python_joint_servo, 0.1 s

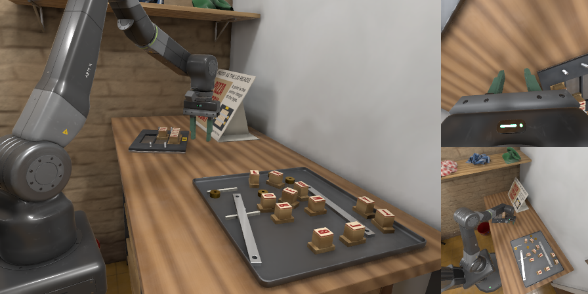R joints -28 36 79 0 66 -15, 549 184 84, 0 0 -100, -68 74 0, 43. Torso joints 444. Base. Camera 78 -677 365, 51 80 -31, 85 -52 5
arm.servo_j([-0.484, 0.622, 1.374, 0.001, 1.148, -0.258])
arm.gripper.move(0.043)
torso.move(0.444)
base.move(0.000, 0.000, 0.000)

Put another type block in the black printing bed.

arm.servo_j([-0.380, 0.600, 1.412, -0.003, 1.131, -0.282])
